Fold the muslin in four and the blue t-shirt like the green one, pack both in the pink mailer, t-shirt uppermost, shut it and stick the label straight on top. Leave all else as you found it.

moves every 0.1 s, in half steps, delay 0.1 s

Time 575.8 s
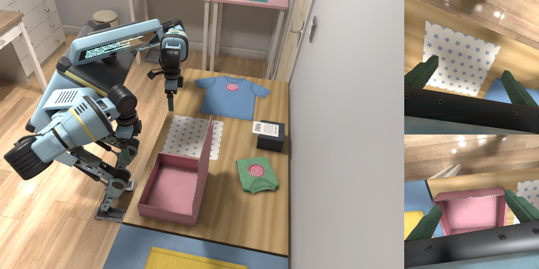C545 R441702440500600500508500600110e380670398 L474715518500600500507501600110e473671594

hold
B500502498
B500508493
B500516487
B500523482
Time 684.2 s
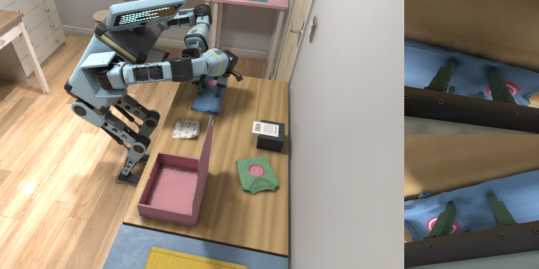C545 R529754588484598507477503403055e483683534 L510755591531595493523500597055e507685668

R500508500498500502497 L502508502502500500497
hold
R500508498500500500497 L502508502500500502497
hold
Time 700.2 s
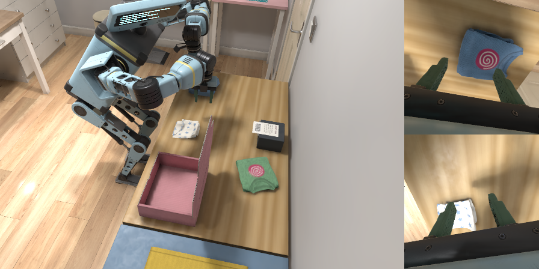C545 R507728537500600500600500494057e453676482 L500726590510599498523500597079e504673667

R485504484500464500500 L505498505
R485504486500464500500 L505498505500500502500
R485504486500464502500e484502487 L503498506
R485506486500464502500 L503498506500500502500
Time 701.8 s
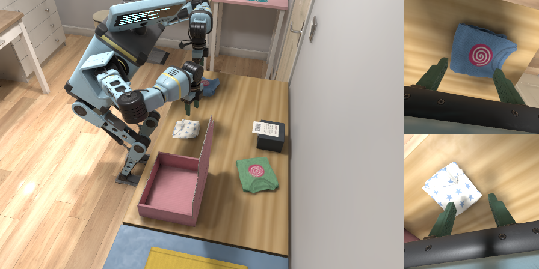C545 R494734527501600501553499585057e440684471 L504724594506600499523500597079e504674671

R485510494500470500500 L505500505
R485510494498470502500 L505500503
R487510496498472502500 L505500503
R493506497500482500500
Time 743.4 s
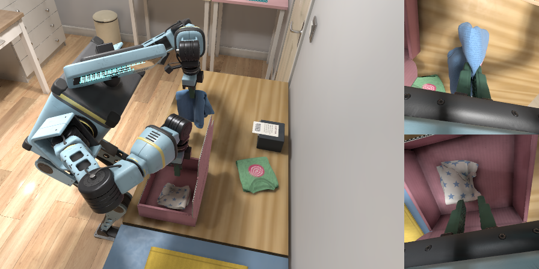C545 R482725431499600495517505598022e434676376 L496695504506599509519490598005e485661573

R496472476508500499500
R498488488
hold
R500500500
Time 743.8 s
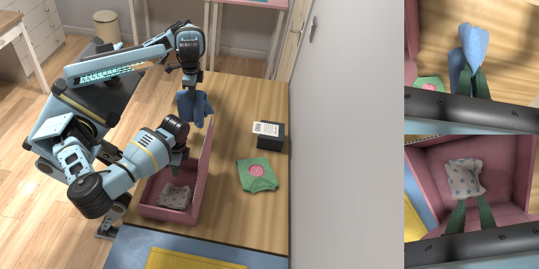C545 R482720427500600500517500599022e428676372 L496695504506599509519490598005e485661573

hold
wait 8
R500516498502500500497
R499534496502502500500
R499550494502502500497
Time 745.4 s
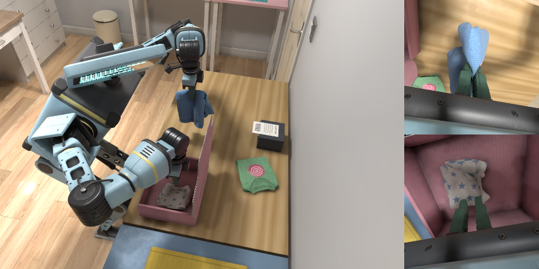C545 R482734425500600501519499598013e427683370 L496695504506599509519490598005e485661573

R499568492502502500500
R499554494
R497540496502502500500
R500520498
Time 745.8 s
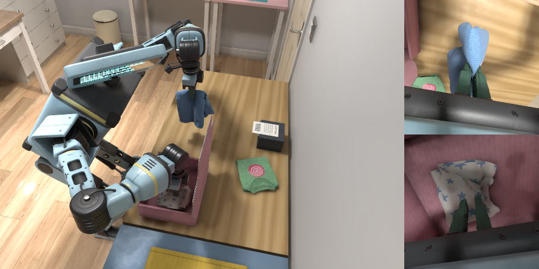C545 R481749424500600503520497598013e427689368 L496695504506599509519490598005e485661573

hold
hold
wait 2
R500502500
hold
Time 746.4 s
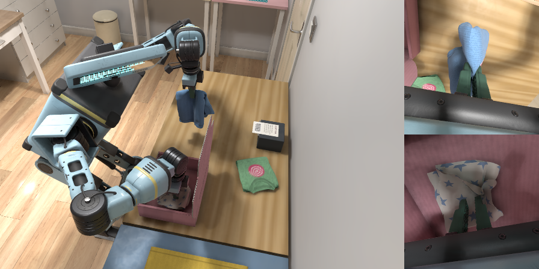C545 R481752423501600504521496598013e426690368 L496695504506599509519490598005e485661573

R498504500
R498504500
R500504500
R500504500
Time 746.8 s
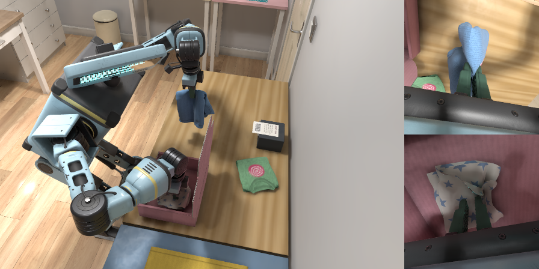C545 R481753423501600504521496598013e426691368 L496695504506599509519490598005e485661573

R500506500
hold
R500502500
hold
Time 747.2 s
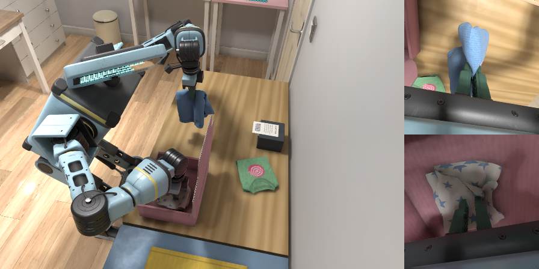C545 R481754423501600504521496598013e426691368 L496695504506599509519490598005e485661573

hold
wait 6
R501502506500500500540
R504502522500500500540
R507504531500500500540
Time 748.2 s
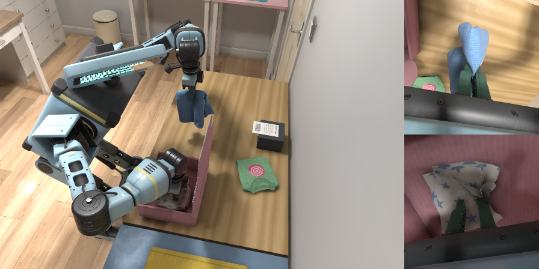C545 R481754425501600504521496598029e427691368 L496695504506599509519490598005e485661573

R507504529500500500530
R503504520
R501504508
hold
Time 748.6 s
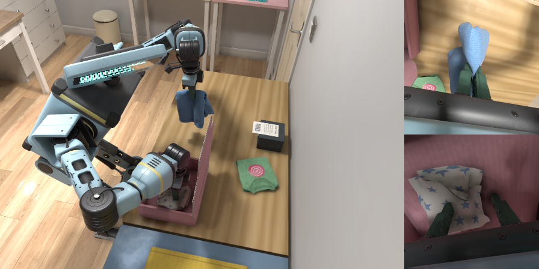C545 R483754430500600503521497598066e431691371 L496695504506599509519490598005e485661573

hold
hold
hold
hold
hold
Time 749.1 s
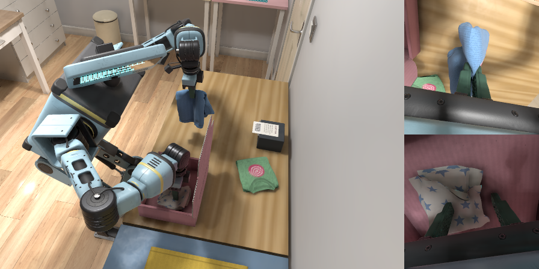C545 R483754430500600503521497598066e432691371 L496695504506599509519490598005e485661573

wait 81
R500502502
R500490502
R500476500
R500466500
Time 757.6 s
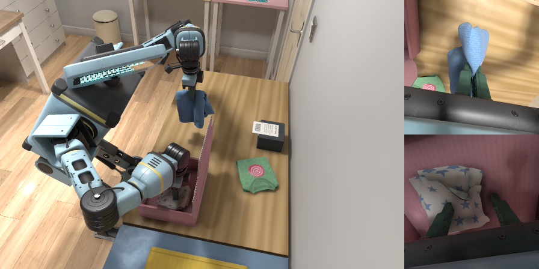C545 R483753430500600503521497598066e432691371 L496695504506599509519490598005e485661573

R500464500
R502462500
R502458498
R500454500
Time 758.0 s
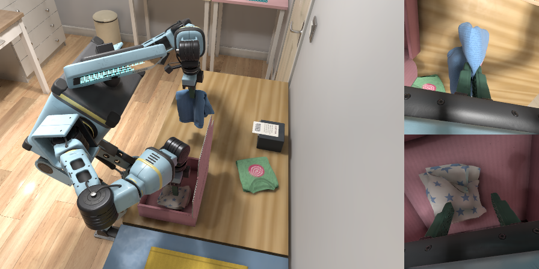C545 R483745430501600504521496598066e431688371 L496695504506599509519490598005e485661573

R500454500e496476503
R500452500e497472505
R500452500500504500500
R498452498498516500500
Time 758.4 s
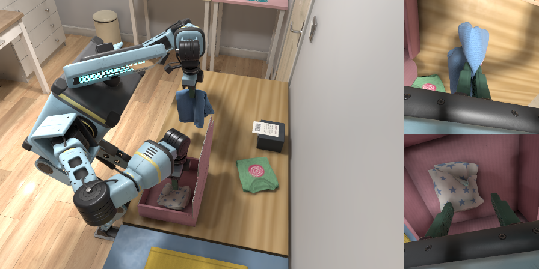C545 R483735430501600504521496598066e430683371 L496695504506599509519490598005e485661573

R493452495498528500500
R487454494498532500500
R480456489498534500500
R478456488498536500500
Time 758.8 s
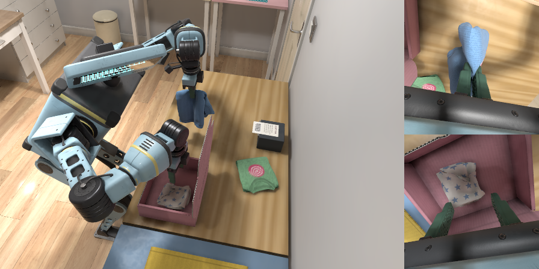C545 R481724429501600502537497593066e428679372 L496695504506599509519490598005e485661573

R477458486498538502500
R481460485498538502500e479480495
R487460486498538500500e482476499
R492462489502536502500
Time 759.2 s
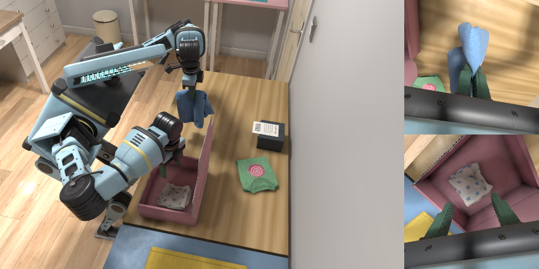C545 R476715426501600501562499579066e424675371 L496695504506599509519490598005e485661573

R496464490506534501500
R500466490508534501500e495508495
R501468492508532501500
R501472494506528501500
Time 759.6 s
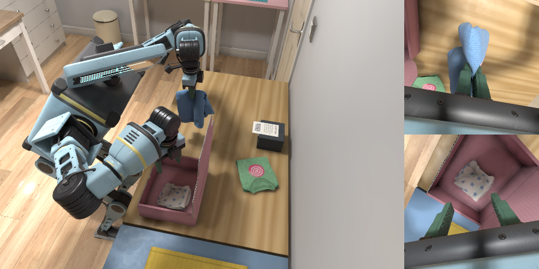C545 R475707424501600504581497559066e422673370 L496695504506599509519490598005e485661573

R501474494506526501500
R501476494506526501500
R501480494506522501500
R501482496504520499500
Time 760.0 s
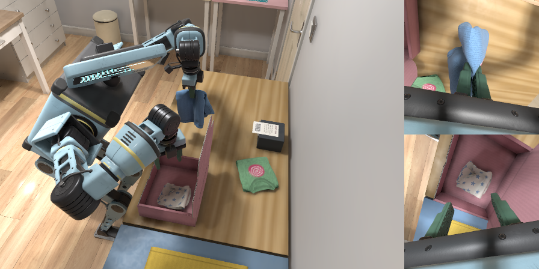C545 R475701422501600510591495541066e420673370 L496695504506599509519490598005e485661573

R502484498504518499500
R502486498504516499500e500506498
R501488496504514501500e504510497
R501490496504514501500
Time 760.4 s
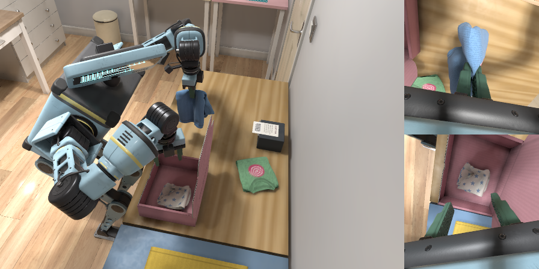C545 R475697422503599513596493527066e419673369 L496695504506599509519490598005e485661573

R502490498502512500500
R500496500502506500500
R500498500500502500500
hold
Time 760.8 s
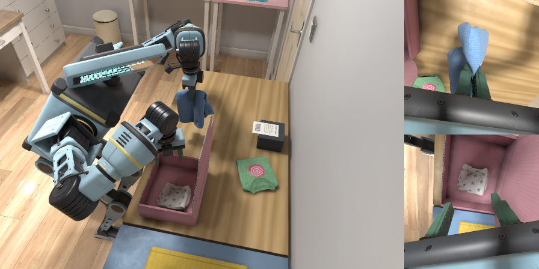C545 R476695421504599515598494519066e419673369 L496695504506599509519490598005e485661573

R500500500500500500500
hold
hold
hold
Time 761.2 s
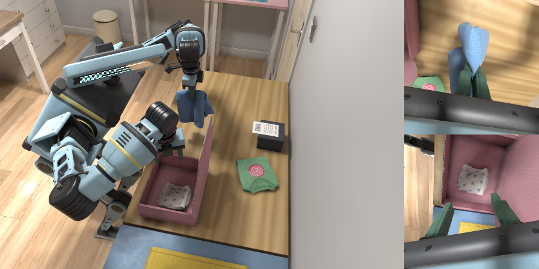C545 R476695421504599515598494519066e419673369 L496695504506599509519490598005e485661573

hold
hold
hold
hold
